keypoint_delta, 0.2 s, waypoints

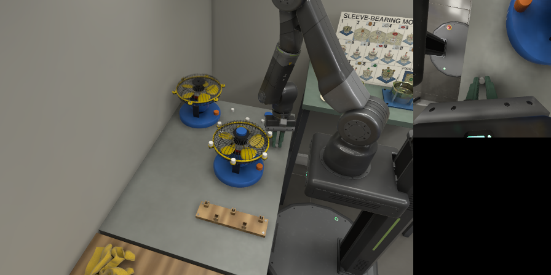R 269 845 837, -2 98 -21, -100 -1 6, 14. Base. Camera 862, -1 69 72, 100 2 0

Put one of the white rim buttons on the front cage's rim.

R500494501486500500514500498 B500500500
